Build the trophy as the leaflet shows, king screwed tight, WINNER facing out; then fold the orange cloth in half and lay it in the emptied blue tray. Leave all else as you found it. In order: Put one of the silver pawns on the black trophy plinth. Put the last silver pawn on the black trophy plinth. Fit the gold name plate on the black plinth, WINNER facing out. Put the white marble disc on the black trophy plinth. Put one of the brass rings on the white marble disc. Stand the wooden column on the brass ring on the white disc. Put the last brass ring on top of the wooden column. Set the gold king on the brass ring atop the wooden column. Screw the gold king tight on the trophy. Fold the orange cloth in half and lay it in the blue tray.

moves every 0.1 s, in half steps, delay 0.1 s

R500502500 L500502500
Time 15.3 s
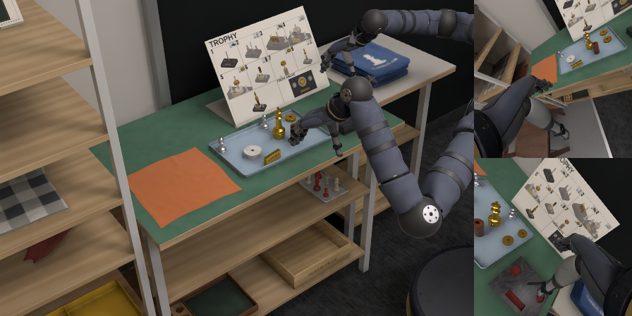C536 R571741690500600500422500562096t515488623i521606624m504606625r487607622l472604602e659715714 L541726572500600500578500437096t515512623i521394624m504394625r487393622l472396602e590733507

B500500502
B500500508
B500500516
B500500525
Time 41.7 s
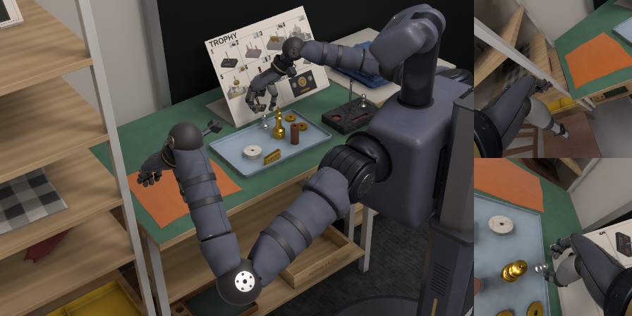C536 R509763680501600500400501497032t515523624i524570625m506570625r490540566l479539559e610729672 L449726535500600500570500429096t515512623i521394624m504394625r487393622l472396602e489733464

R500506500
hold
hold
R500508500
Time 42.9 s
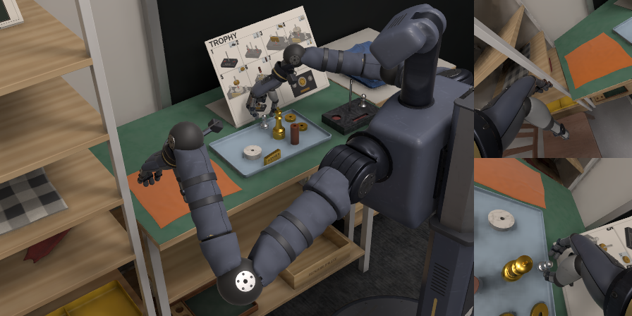C536 R509770680500600500400500497032t515523624i524570625m506570625r490540566l479539559e611732671 L450725535500600500570500429096t515512623i521394624m504394625r487393622l472396602e489733464

hold
R498506499
hold
Rt500504500i500496500m500496500
Rt500505500m500495500
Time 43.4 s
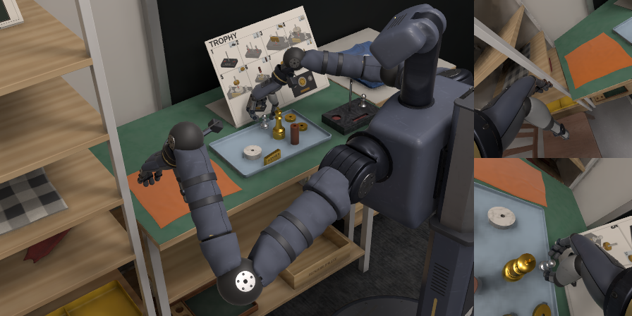C536 R509772680500600500400500497032t515523624i524570625m506570625r490540566l479539559e611733671 L450725535500600500570500429096t515512623i521394624m504394625r487393622l472396602e489733464

Ri500496500m500495500
Rt500504500i500496500m500495500
Rt500504500i500496500m500495500
Rt500504500i500495500m500495500
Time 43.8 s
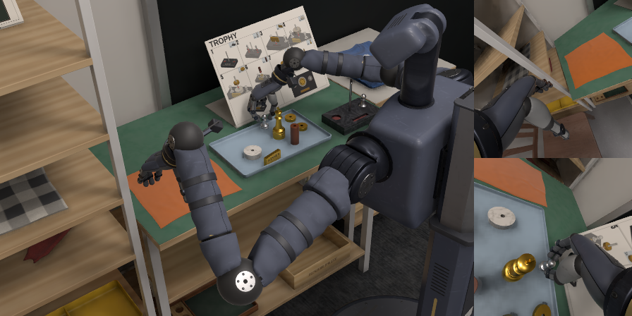C536 R509771680500600500400500497021t515529624i524565625m506564625r490540566l479539559e611733671 L450725535500600500570500429096t515512623i521394624m504394625r487393622l472396602e489733464

Rt500504500i500495500m500495500
Rt500504500i500495500m500495500
Rt499504500i500495500m500495500
Rt499500500i500495500m500500499
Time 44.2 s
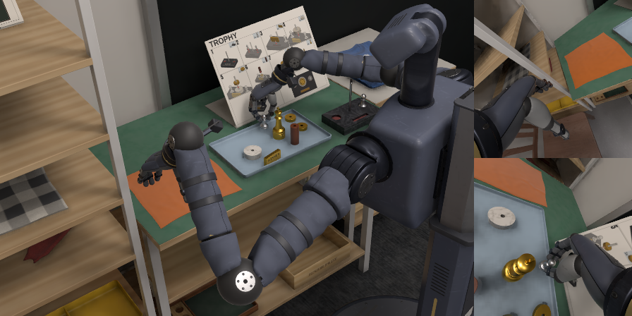C536 R509771680500600500400500497012t516532625i524559625m506559626r490540566l479539559e611733671 L450725535500600500570500429096t515512623i521394624m504394625r487393622l472396602e489733464

Rt500504499i500499500m500498499
Rt501511497i499497499m500495498r500500498l500500499
Rt502517494i499495497m499492497r500500497l501500497
Rt501513496i499495498m499493497
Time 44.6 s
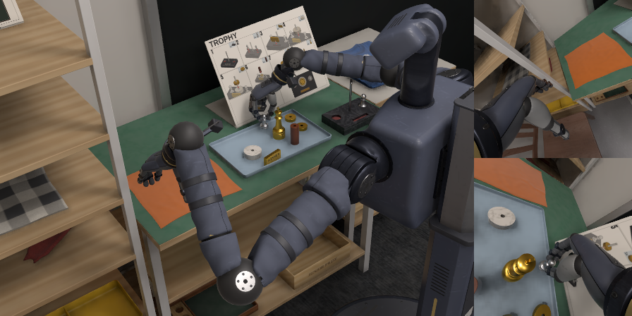C536 R509771680500600500400500497010t515533624i524558626m507558626r490540565l479539559e611733671 L450725535500600500570500429096t515512623i521394624m504394625r487393622l472396602e489733464

Rr500500497l501501497
R500500500t501510497i499494498r500500497l501500498
R500478500l500500498
R498450499r500500497l500500498
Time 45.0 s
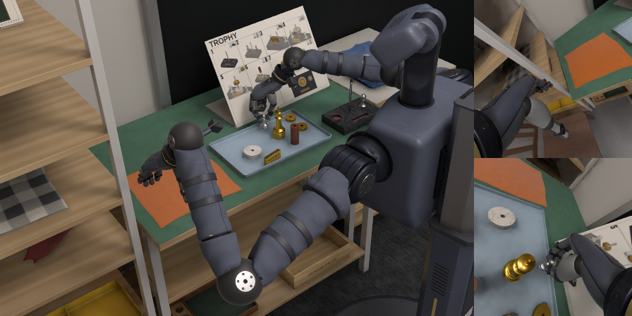C536 R509771680500600500400500497008t516535624i524558625m506558625r490540561l479539555e611733671 L450725535500600500570500429096t515512623i521394624m504394625r487393622l472396602e489733464

R498424499
R503414500498498499500i498494498r500501497l500501498
R520426500498490499500t501511497l500501498
R541452499500482500500t501510497r500501498e530472513
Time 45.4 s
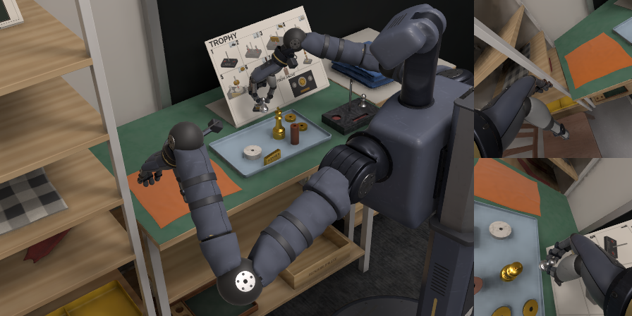C536 R510753680500600500400500496008t516535624i524558625m506557625r490541558l479540553e610726673 L450725535500600500570500429096t515512623i521394624m504394625r487393622l472396602e489733464

R558486500499476502500t501511496l500501499
R568512500499470502500t501513496i499493498m500493497r499501499l500501499
R571526499497468500500t501515495i498492497m500492496
R571528499497470500500i498491497r500501499
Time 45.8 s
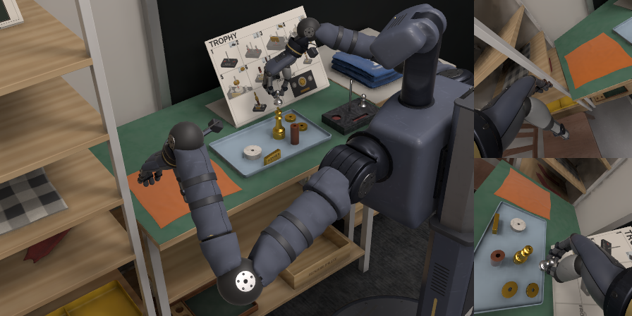C536 R523750680499600500403499477008t516535624i524558625m506557625r490542557l478541551e619724675 L450725535500600500570500429096t515512623i521394624m504394625r487393622l472396602e489733464

R571528497500470500500r500501499
R571526497500468500500
R571526499497468500500
R571528499497470500500
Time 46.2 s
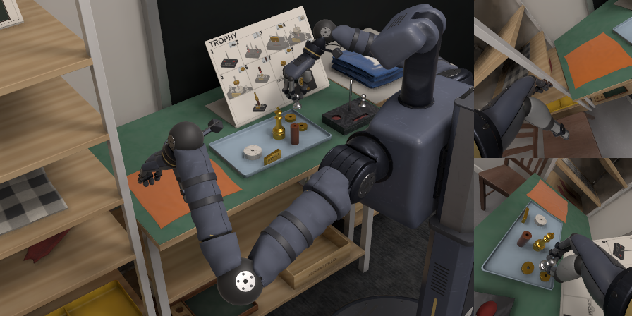C536 R539755679499600499411498455008t516535624i523558625m506557625r490542556l478542551e632727675 L450725535500600500570500429096t515512623i521394624m504394625r487393622l472396602e489733464

R571528499500470500500
R570526498500470500500
R570524498497468500500
R570526498497470500500
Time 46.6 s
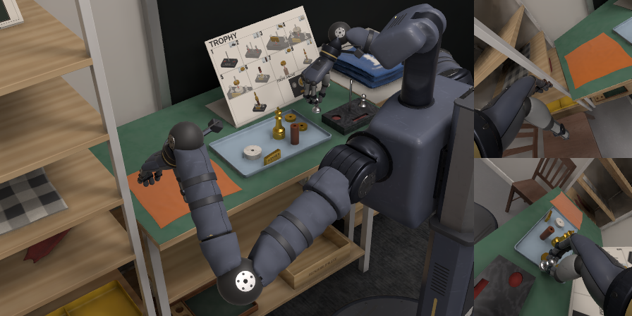C536 R554759679498600498423497436008t516535624i523558625m506557625r490542556l478542551e643729673 L450725535500600500570500429096t515512623i521394624m504394625r487393622l472396602e489733464

R567526499498472499500
R560524498500474500500
R536516500500484500500
Rt500513496i499493497m500494497
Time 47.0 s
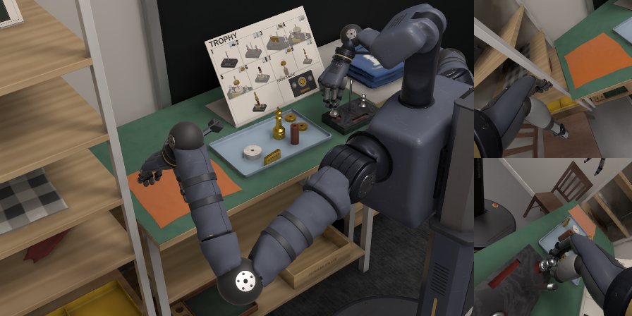C536 R568763679497600497438496422008t516535624i523557625m506557625r490542556l478542551e652729671 L450725535500600500570500429096t515512623i521394624m504394625r487393622l472396602e489733464

Rt499511497m500494498
Rt499510497i499494498m500495498
R498506499500500497500
R495506496505500491500
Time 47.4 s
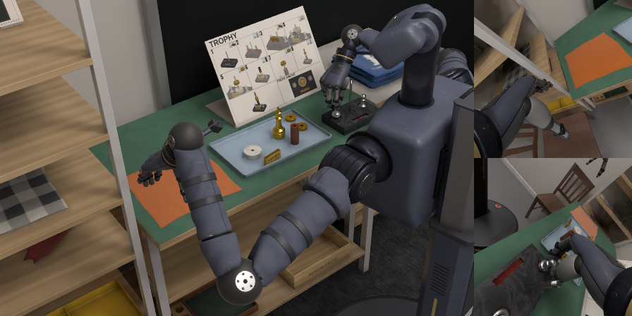C536 R568763679498600497438496422008t515534624i524557625m506557625r490542556l478542551e652729671 L450725535500600500570500429096t515512623i521394624m504394625r487393622l472396602e489733464

R492506494512500484500
R489508491516500479500e475490509
R489508491517500478500e470490510
R491508493514500478500e468492508
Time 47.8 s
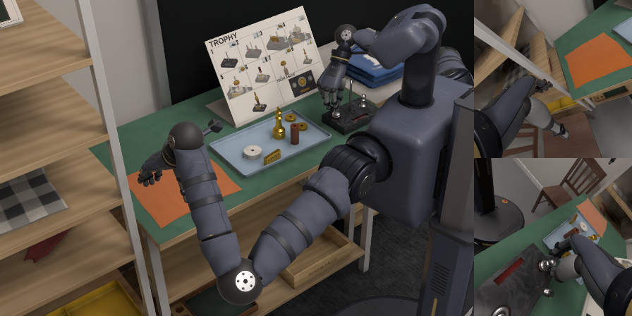C536 R568764678510599505439510422008t515534624i524557625m506558625r490542556l478542551e649728672 L450725535500600500570500429096t515512623i521394624m504394625r487393622l472396602e489733464

R492510494512500481500t501511497r500501500
R495512496507500491500
R497510498
R497510498
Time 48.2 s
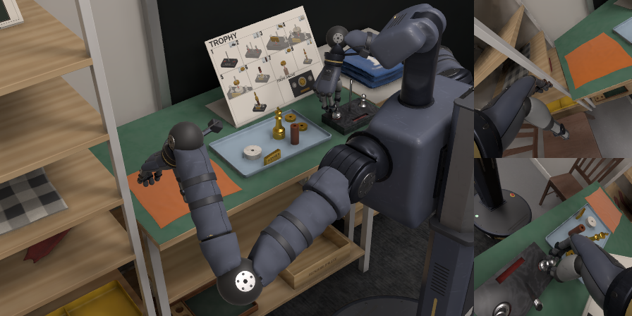C536 R567764677520597512440522423008t515534624i524557625m506558625r490543556l478542551e643727674 L450725535500600500570500429096t515512623i521394624m504394625r487393622l472396602e489733464

R495510496
R494510495
R495508496499500502500
R502506501491500511500
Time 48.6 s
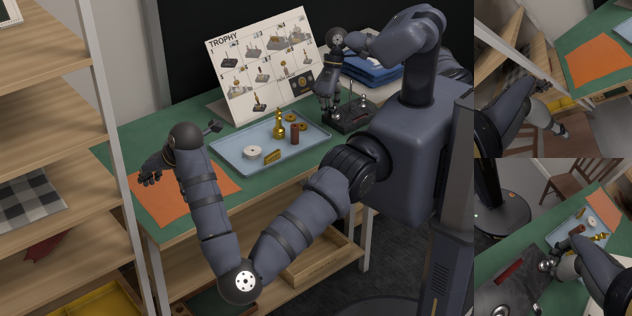C536 R566765677520597512440522423008t515534624i524557625m506557625r490543556l478542551e643727674 L450725535500600500570500429096t515512623i521394624m504394625r487393622l472396602e489733464

R509506507483500522500m500494497
R514506508478500531500
R514506508480500530500t502511497
R509508507488500519500
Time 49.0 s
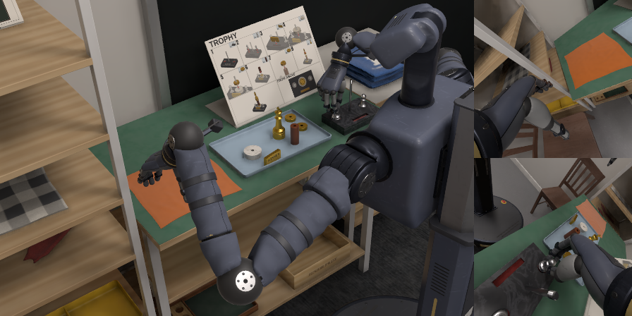C536 R568766678503600500438502422008t515534624i524557625m506557625r490543556l478542551e649728672 L450725535500600500570500429096t515512623i521394624m504394625r487393622l472396602e489733464

hold
R500508500
R498508499
hold
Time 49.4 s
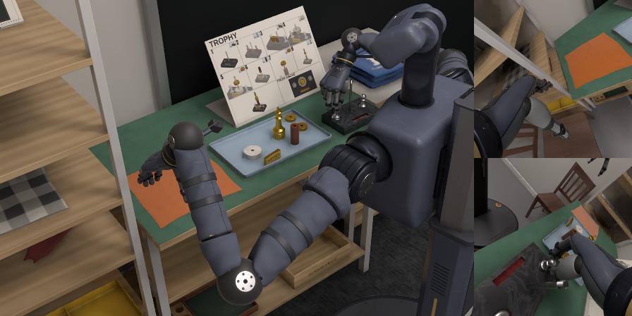C536 R568766679498600497438496421008t516534624i524557625m506557625r490543556l478542551e653729671 L450725535500600500570500429096t515512623i521394624m504394625r487393622l472396602e489733464

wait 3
R498504499
R500504497
hold
hold
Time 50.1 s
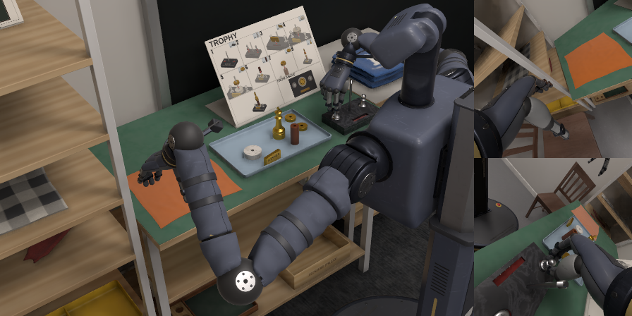C536 R568766678498600497438496421008t516534624i524557625m506557625r490543556l478542551e653729671 L450725535500600500570500429096t515512623i521394624m504394625r487393622l472396602e489733464

hold
R500510500
R500512500
R498512499
hold
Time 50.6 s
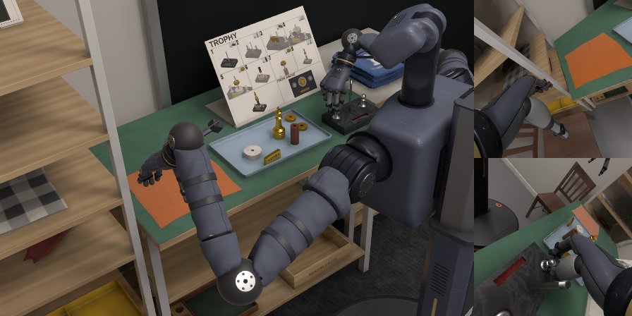C536 R569767678498600497438496421008t516534624i524557625m506557625r490543556l478542551e653729671 L450725535500600500570500429096t515512623i521394624m504394625r487393622l472396602e489733464

hold
Rt500511496i498494497m500495498
Rt500508497i499495498m500497498
Rt500503499i500498499m500499499
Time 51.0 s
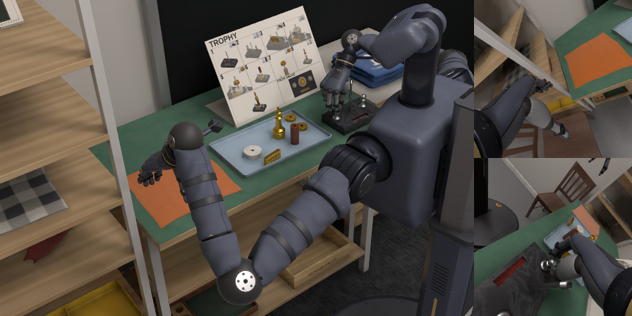C536 R569767678498600497438496421008t516534624i524557625m506557625r490543556l478542551e653729671 L450725535500600500570500429096t515512623i521394624m504394625r487393622l472396602e489733464

Rt500499500i500501500m500501500
Rt500498500i500502500m500502500
Rt500497500i500504500m500503500
Rt500496500i500504500m500504500
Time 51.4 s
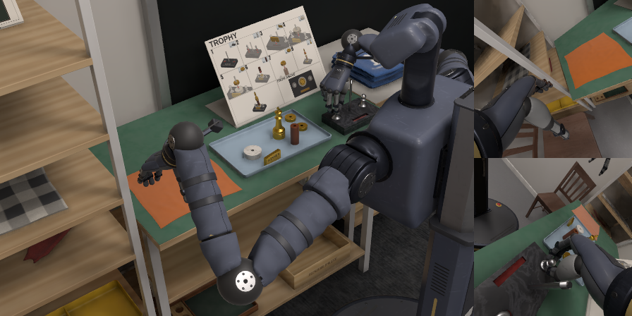C536 R569767678498600497438496421012t515532624i524559625m506559625r490543556l478542551e653729671 L450725535500600500570500429096t515512623i521394624m504394625r487393622l472396602e489733464

Rt500490500i500511500m500511500r500498503l500500503
Rt500492500r500499503l500499503
Rt500495500r500498507l501498506
Rm500502500r500500504
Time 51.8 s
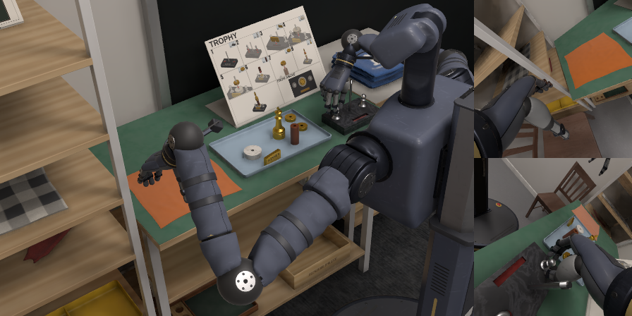C536 R569767678498600497438496421029t515524624i524568625m506568625r490542558l478541553e653729671 L450725535500600500570500429096t515512623i521394624m504394625r487393622l472396602e489733464

R498500499r500500504l500500503
R498478499r500500502l500500502
R494456495r500500502l500500502
R474452475502502501500
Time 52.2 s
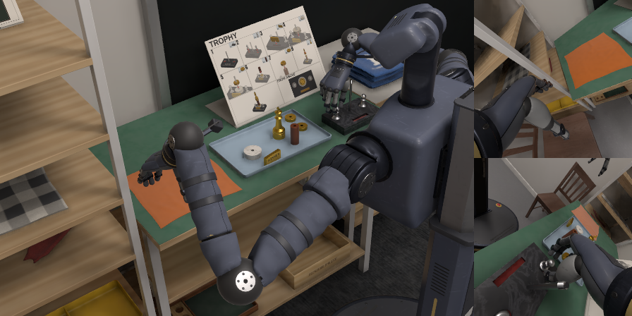C536 R568765678498600497438496421033t515523624i524571625m506570625r490541564l478540558e653729671 L450725535500600500570500429096t515512623i521394624m504394625r487393622l472396602e489733464

R455464457503504502500r500499501
R463482466r500499501
hold
R498506499500500500500
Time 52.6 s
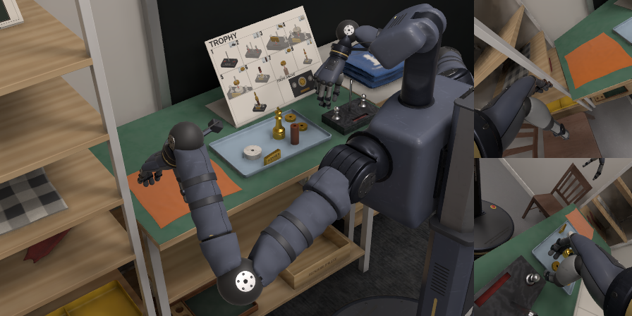C536 R562756672497600499437497422033t515523624i524571625m506570625r490541565l478540559e649728672 L450725535500600500570500429096t515512623i521394624m504394625r487393622l472396602e489733464

Rr500500501
hold
Rl500499500
Rt500499500i500502501m500499500
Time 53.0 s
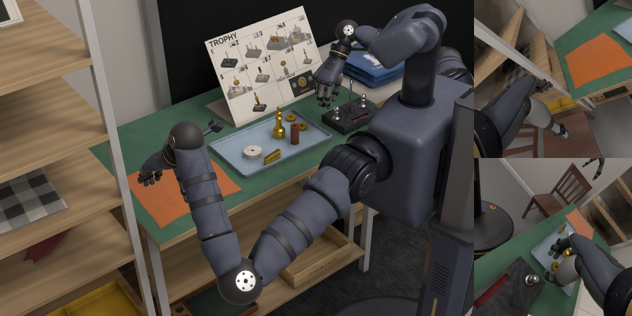C536 R562756672497600499437497422033t515523624i524571625m506570625r490540566l478540559e649728672 L450725535500600500570500429096t515512623i521394624m504394625r487393622l472396602e489733464

Rt500492501i499510502m499492496
Rt500479502i496522502m499481479
Rt500472500i496529499m499475460
Rt500473497i493524496m500483458
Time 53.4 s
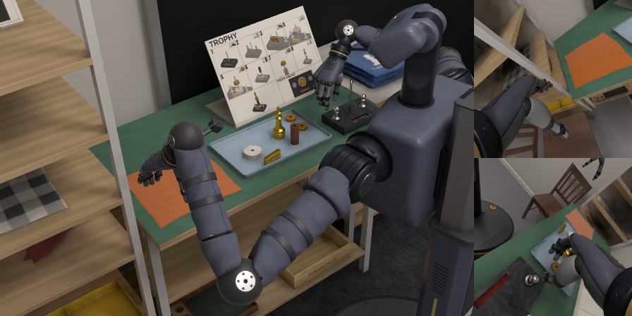C536 R562756672497600499437497422041t515515626i523581627m506561619r490540566l478539559e649728672 L450725535500600500570500429096t515512623i521394624m504394625r487393622l472396602e489733464

Ri496514497m500494475
Ri496505498m501498491
Rm501500495
hold
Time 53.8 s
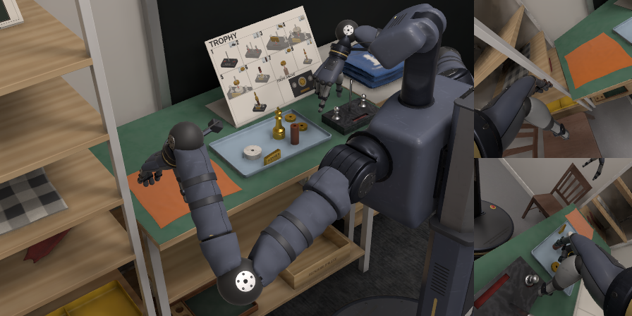C536 R562756672497600499437497422071t515489623i517605624m505544579r490540566l478539559e649728672 L450725535500600500570500429096t515512623i521394624m504394625r487393622l472396602e489733464

hold
Rm500500499
R498504499t500506502i499494502
R495488496t500511502i499489502
R489468491t500509501i500491501e489484507
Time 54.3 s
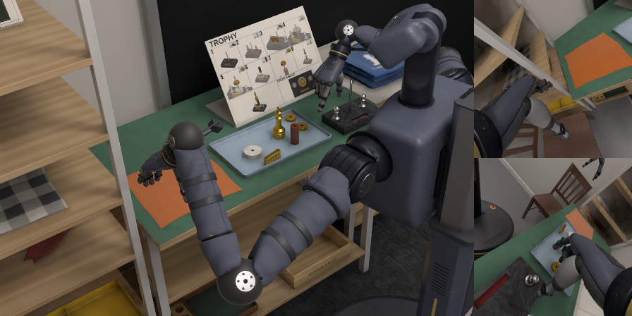C536 R562756672497600499437497422070t515489623i515604624m506544574r490540566l478539559e649728672 L450725535500600500570500429096t515512623i521394624m504394625r487393622l472396602e489733464

R468478473503502502500
R444504449505504504500
R428522437506506505500t500507501i500493501m500500499r500500499
R426524435506506505500t500501500i500499500m500499500r499500500
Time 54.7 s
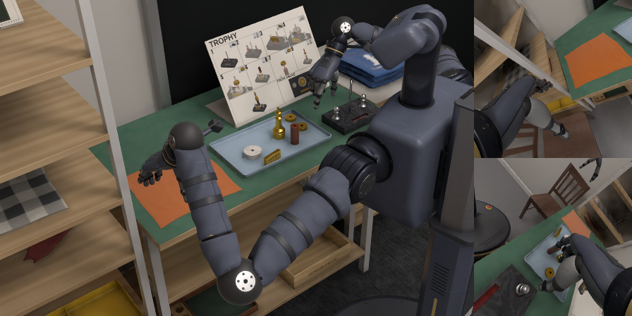C536 R555751667495600501436497423057t515498624i515595625m506544574r490540566l478539559e644727674 L450725535500600500570500429096t515512623i521394624m504394625r487393622l472396602e489733464

R429526435506506505500r499500500
R429524435506504505500r500500501
R428524437506504505500e441512498
R428524437506506505500m500501500
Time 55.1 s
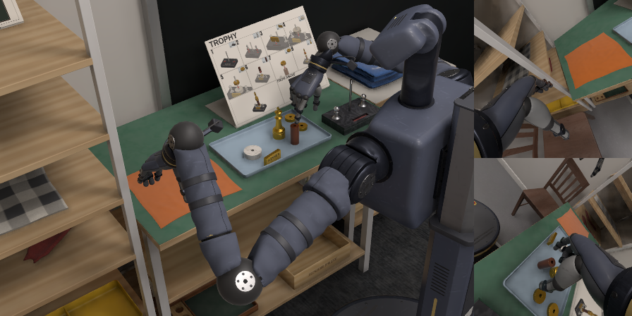C536 R540755653492600506433499426054t515500624i515594625m506543574r490540566l478539559e632731674 L450725535500600500570500429096t515512623i521394624m504394625r487393622l472396602e489733464

R429526435505506506500
R429526435505506506500r500500499
R429528438506506505500
R431528439506504505500
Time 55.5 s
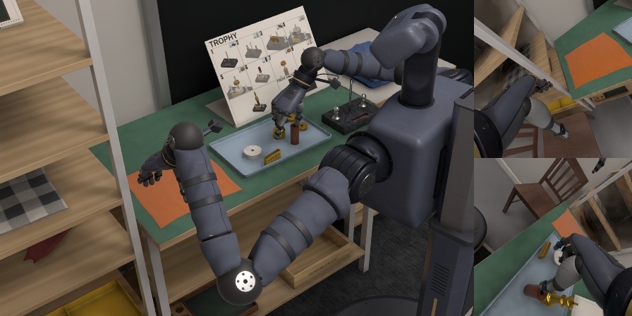C536 R524760640489599510430500429055t515499624i515594625m506544574r490540567l478539559e617734672 L450725535500600500570500429096t515512623i521394624m504394625r487393622l472396602e489733464

R450536456505502504500
R477542480503502502500
R495534496
R500520500
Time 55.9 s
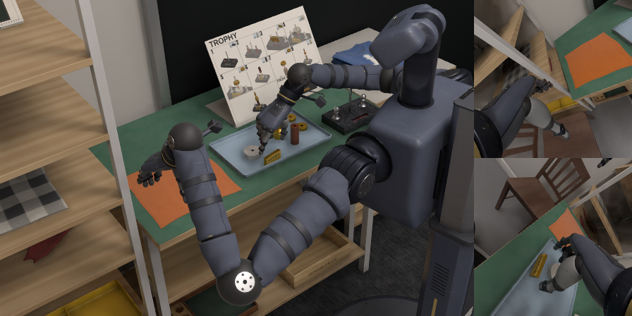C536 R513766631488598514428501430055t515499624i515594625m506544574r490540566l478539559e607737668 L449726535500600500570500429096t515512623i521394624m504394625r487393622l472396602e489733464

hold
hold
R500522500499500502500
R500538500
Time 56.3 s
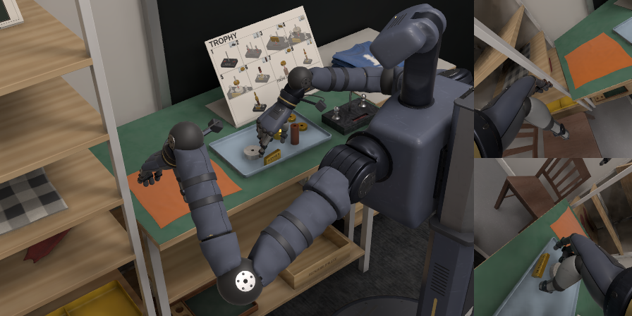C536 R513767631487598514428501431055t515499624i515594625m506544574r490540566l478539559e607738668 L450725535500600500570500429096t515512623i521394624m504394625r487393622l472396602e489733464

R500544500
R500538500
R500526500
hold
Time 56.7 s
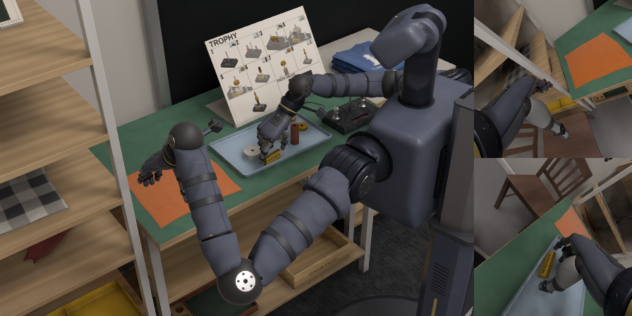C536 R514774631487598514428500431055t515499624i515594625m506544574r490540566l478539559e609742667 L450725535500600500570500429096t515512623i521394624m504394625r487393622l472396602e489733464

hold
hold
Rt500506500i500494500
hold
R498506499i500494500
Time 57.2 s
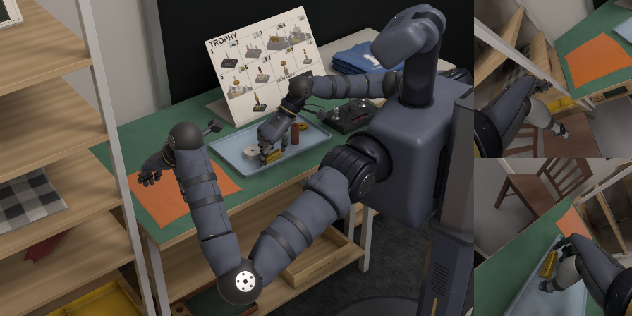C536 R514775631487598514428500431053t515500624i515593625m506544574r490540566l478539559e609742667 L450725535500600500570500429096t515512623i521394624m504394625r487393622l472396602e489733464

Rt500505500i500494500
Rt500505500i500494500
Rt500505500i500494500
Rt500500501i500499500
